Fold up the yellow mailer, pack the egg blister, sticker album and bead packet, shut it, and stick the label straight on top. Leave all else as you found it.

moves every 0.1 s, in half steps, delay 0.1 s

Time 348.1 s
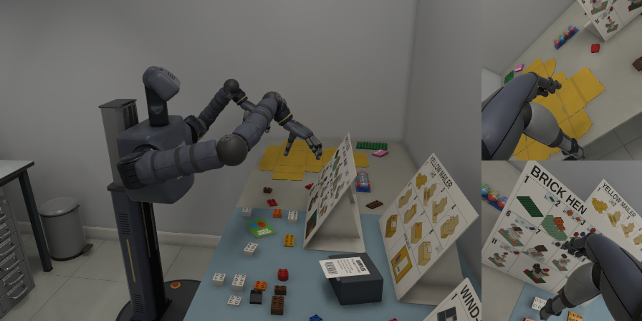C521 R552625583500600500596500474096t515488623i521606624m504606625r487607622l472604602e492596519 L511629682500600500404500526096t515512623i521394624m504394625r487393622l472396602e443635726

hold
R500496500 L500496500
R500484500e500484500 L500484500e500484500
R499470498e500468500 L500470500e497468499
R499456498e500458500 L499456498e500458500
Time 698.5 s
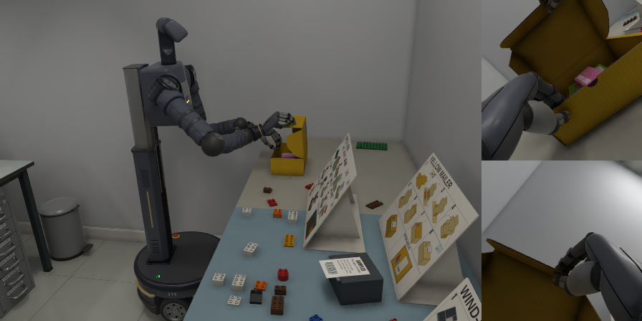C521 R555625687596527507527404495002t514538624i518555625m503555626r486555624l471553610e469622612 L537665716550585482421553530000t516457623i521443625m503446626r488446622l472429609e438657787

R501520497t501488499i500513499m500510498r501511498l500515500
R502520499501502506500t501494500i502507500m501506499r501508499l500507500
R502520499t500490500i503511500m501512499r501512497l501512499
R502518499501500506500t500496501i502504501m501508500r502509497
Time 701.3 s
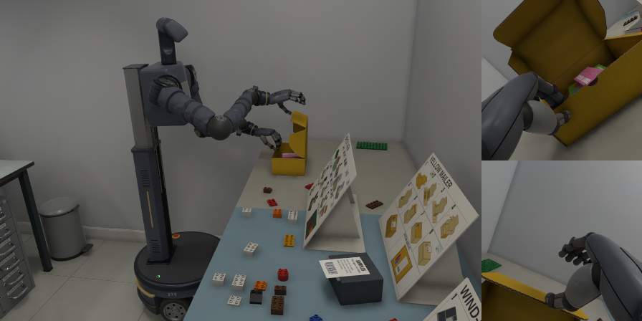C521 R561606688569570521573433486065t515507624i521587626m504586626r487587622l472589609e477604608 L538665716550585482421553530000t517458623i522443625m506447626r488447621l473431609e438657786

R500502500
hold
hold
hold
Lt500475488r500505498l501503500
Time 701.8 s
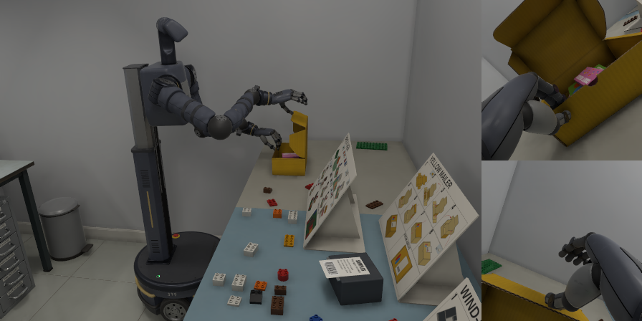C521 R562606687569570521573433486065t515507624i521587626m504586626r487587622l472589609e477604608 L538665716550585482421553530000t517458623i522443625m506447626r488447621l473431609e438656786

R499502503
hold
hold
hold
R526508500503500508500
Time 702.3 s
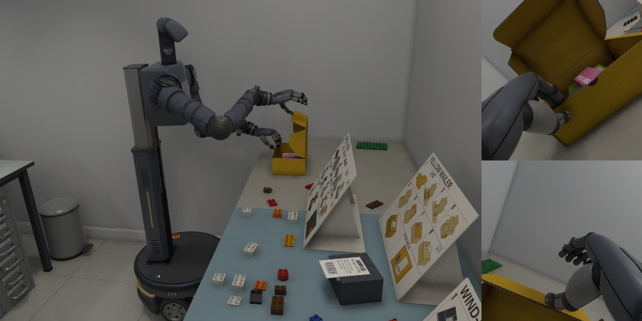C521 R561606688569570521573433486065t515507624i521587626m504586626r487587622l472589609e477604608 L538665716550585482421553530000t517458623i522443625m506447626r487447621l473431609e438656786

R547516504502498515500
R538526505503498520500
R514536503505500523500
R497538502505500527500e507492503
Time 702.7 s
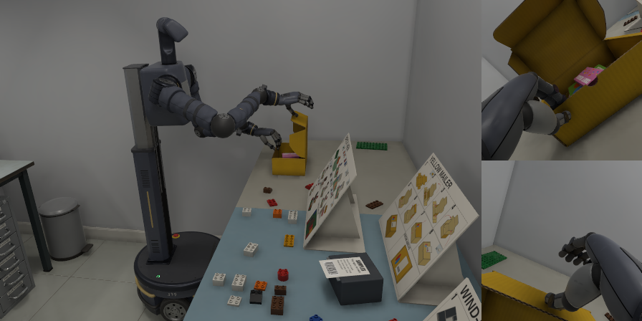C521 R568611688560577523580442485065t515507624i521587626m504586626r487587622l472589609e480603611 L538665716550585482421553530000t517458623i522443625m506447626r487447621l473431609e438656786

R489538502506500532500t500500501i500499500r500499500e508484502
R489536502507500534500
R489536502508500535500t500501500i500498500m500498500r500498500l500498500
R492536503506500536500t500507500i500498500 Lr501506497l502502500
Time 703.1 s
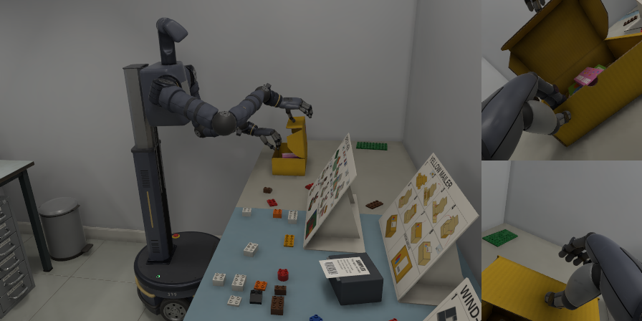C521 R565619689541587527591463482063t515508625i521586626m504586626r487587622l472589609e481601611 L538665716550585482421553530000t517458623i522443625m506447626r487447621l473431609e438657786

R494536501506500536500t501516498i500493500m500496499r500497500l500496500
R498534501506500536500t501526496i500487499m500493499l500498500
R498532501506500532500t502525494i500485498m500490498r500496500l500496500
R489528505503500517500t499489501i500501500m500498500
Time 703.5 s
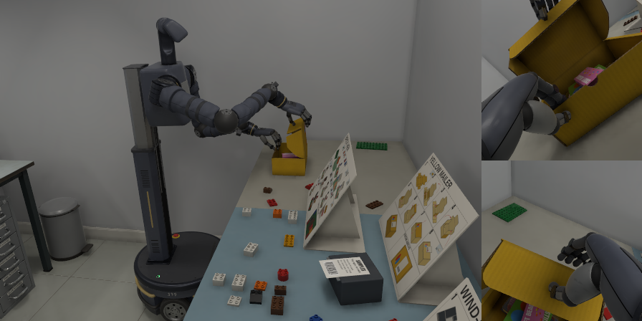C521 R563626689516593532598490481035t516528622i521576625m504580625r487584622l473585609e483600614 L537665716550585482421553530000t517458623i522444625m506447626r487448621l473431609e438657786

R474526504500500500500i500503501m500499501r500495500l500496500
R464524506496500486500t498478503i500504501
R462518507495500477500t499487501e480516479
R474510504497500483500e486510485
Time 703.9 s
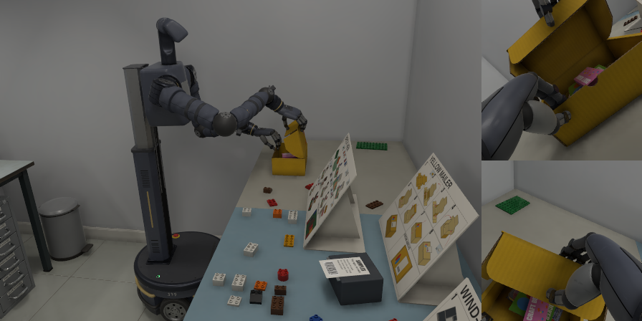C521 R558631691518593531597488481052t515512624i521579626m504579625r487579622l473581609e482602613 L537665716550585482421553530000t517458623i522444625m506447626r487448621l473431609e438657786

R489504502t500501500i500498500l500497500
Rt501518498i500492499m500496499r501498500l500494500
Rt502531494i499486497m500493498r501497500
Rt502537491i499482496m500491497r501496499
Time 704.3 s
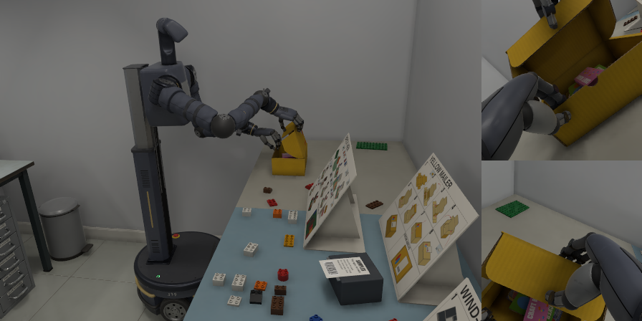C521 R555632691522593530597483481047t516515624i521576626m504578625r488578622l473577609e480604611 L537665716550585482421553530000t517458623i522444625m506447626r487448621l473431609e438657786

Rt501520496i500488498m500494499r500496499
Rt499507499i500489498m500493499l500494500
Rt498497502i500492499m500495501r500499500l500493500
Rt498495502i500494500l500493500
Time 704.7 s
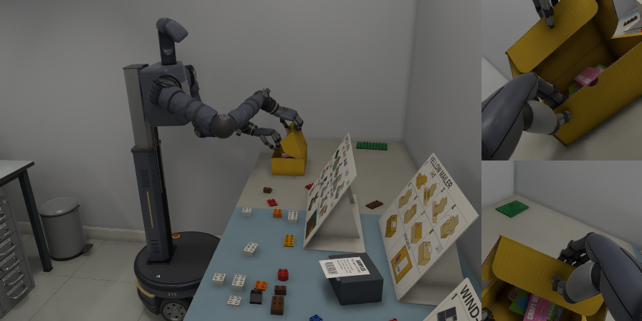C521 R555632691522593530597483481021t517534621i521569625m504571624r488574621l473572609e480604611 L537665716550585482421553530000t517458624i522444625m506447626r487447621l473431609e438657786

Rt498495502i500496500r500500501
Rt498496501i500498500l500497500
Rt498496501i500499500
Rt499497501
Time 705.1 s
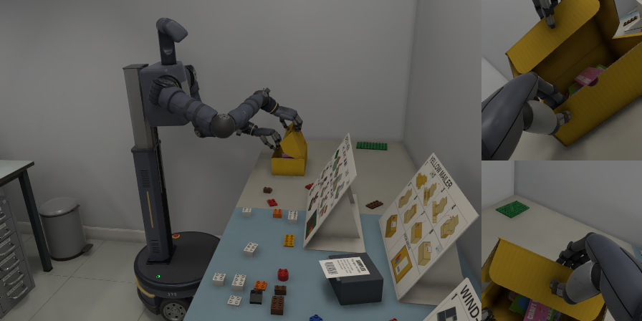C521 R555632691522593531597483482025t516528623i521567625m504569625r488574622l473566609e480603611 L537665716550585482421553530000t517458624i522444625m506447626r487447621l473431609e438657787

Rt499497500i501500500
Rt499498500
Rl499500500
Ri499500500m500501500
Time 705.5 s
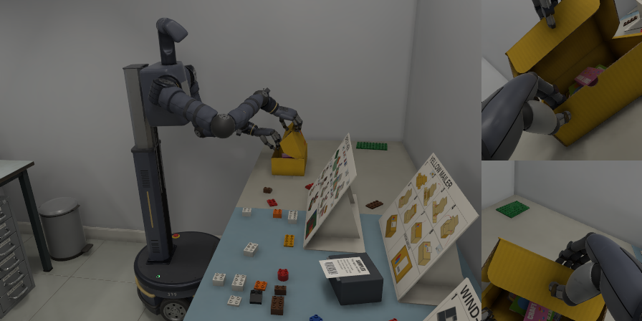C521 R555632691522593531597483482029t515524624i522567625m504569625r488574622l473566609e480603611 L537665716550585482421553530000t517458624i522444625m506447626r487447621l473431609e438657787

hold
Rt500499500 Lt500483493i499508497m499507496r501504498l502501500
Rl501500500 Lt500496498i500502499m500502499r500501500l501500500
L500500500t500501500i500499500m500499500r500499500l500499500
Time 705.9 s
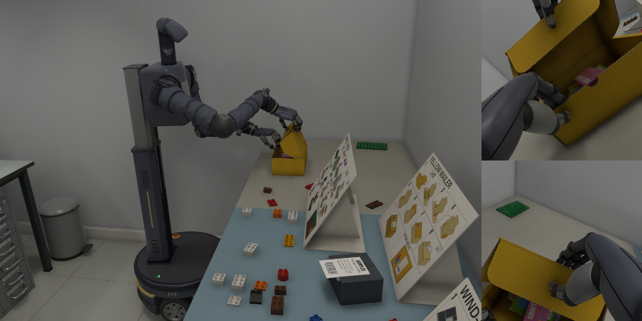C521 R555632691522593531597483482030t515523624i521568625m504569625r488574622l472566609e480603611 L537665716550585482421553530000t517458624i522444625m505447626r487447621l473431609e438657787

L497500499t500502500i500498500m501498500r500498500l500497500
Rl500499500 Lt500503500i500497500m501497500r500497500
Ll501500500
Ri500501500 Ll500503500
